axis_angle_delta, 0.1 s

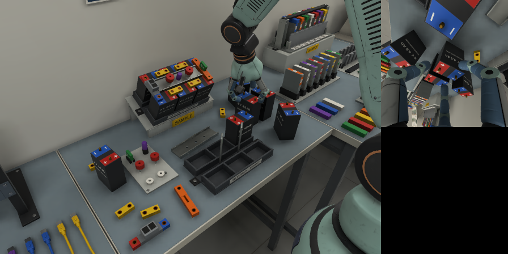R 417 -199 127, -1 -35 -94, 100 -4 1, 64, tips 0 -40 146, 35 20 146, -34 20 147. Base. Camera -11 444 584, 59 -52 -62, -67 -74 -1

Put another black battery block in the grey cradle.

position: -0.1 -0.2 -0.7; rotation: 0.00 0.00 1.00 0.5; gripper: 6.4; thumb: 0.0 0.0 0.0; index: 0.0 0.0 0.0; middle: 0.0 0.0 0.0
